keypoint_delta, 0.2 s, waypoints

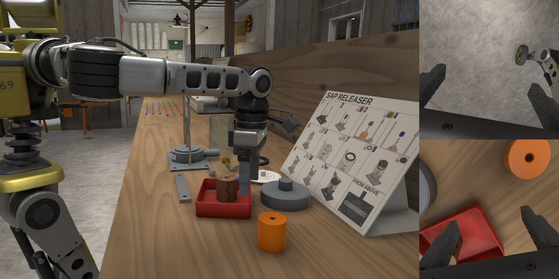R 84 240 620, -1 100 1, -33 0 -94, 82. L -790 90 1381, 0 100 0, 70 0 -71, 110. Base. Camera 342, 0 23 97, 100 1 0

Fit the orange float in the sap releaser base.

R516496452500500498500500498 L500500500 B500500500
